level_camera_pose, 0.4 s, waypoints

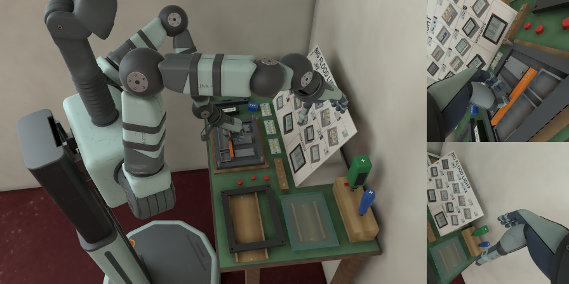R 195 645 604, 0 100 0, 89 0 46, 81, tips 13 -10 103, 18 89 104, 3 90 105, -11 90 102. L -6 1045 876, 1 99 13, -100 1 -2, 19, tips 12 -23 105, 20 -55 105, 6 -55 105, -8 -34 55. Base. Camera 1869, -6 77 64, 100 8 0
R549661401500600500589500546081t500500500i500500500m500500500r500500500 L498761469501599513400501498019t500500500i500500500m500500500r500500500 B500500500

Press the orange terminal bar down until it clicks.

L498764469501599513400501498020t501500500r500500499 B499500500
